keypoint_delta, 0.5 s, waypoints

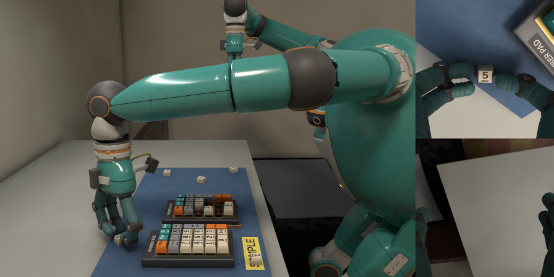R 84 129 1202, 0 100 0, -12 0 -99, 126, tips 0 -75 146, 12 74 147, -12 74 147. L -154 328 589, 1 100 -1, 63 -1 -78, 21, tips 0 20 130, 12 -19 131, -12 -18 130. Camera 349, 0 25 97, 100 1 0

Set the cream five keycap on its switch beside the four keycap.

R500500500 L501504501490500511509499488t500493499i500509499m500509500
